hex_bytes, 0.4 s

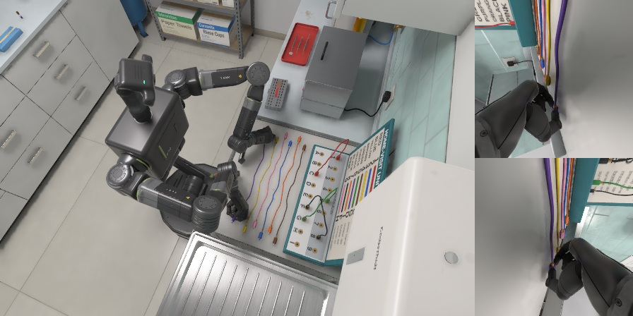R -99 1214 282, -40 58 -72, 87 0 -48, 1, tips 19 34 107, 18 57 108, 6 44 63, -10 41 56, -22 41 51. L 58 1215 716, 15 58 80, -98 0 19, 1, tips 18 -34 106, 18 -58 108, 6 -44 63, -10 -41 57, -22 -41 51. Base. Camera 1222, -6 90 43, 100 7 0

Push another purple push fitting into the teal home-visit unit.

80B800805800800800FFF7F57D78137FF82680F80080D7F47F48178068008008008077FF7FA800800800FFF7FD8228228007DF8198008008008057EA7F5800800800800800800
